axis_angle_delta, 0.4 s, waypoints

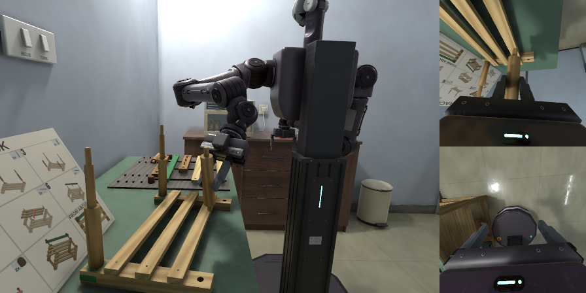R 375 -14 72, 0 0 -100, 0 -100 0, 110. L -454 403 167, -59 41 -69, -52 -85 -5, 27. Base. Camera -996 406 367, 98 -4 -21, -4 -100 3

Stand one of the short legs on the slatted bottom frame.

right position: 0.0 0.0 0.0; rotation: 0.51 -0.86 0.02 0.1
left position: -12.6 0.7 -3.5; rotation: 0.31 0.91 -0.27 12.5; gripper: 0.1
base: 0.0 0.0 0.0
